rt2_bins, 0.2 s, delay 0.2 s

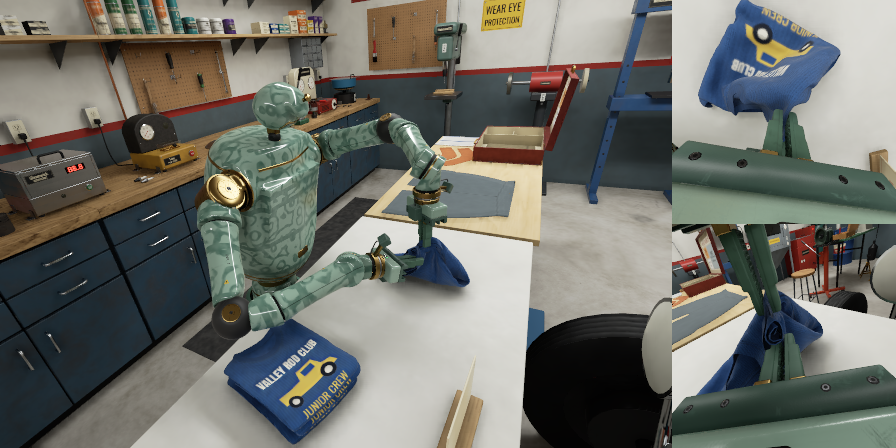R 579 -35 108, 61 77 -20, 78 -62 0, 4. L 590 -8 156, 1 -1 -100, 79 -62 1, 6. Base. Camera 790 -806 631, -46 77 -45, 88 47 -8

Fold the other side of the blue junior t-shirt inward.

0 128 128 128 128 128 128 255 128 128 128 128 128 128 255 128 128 128
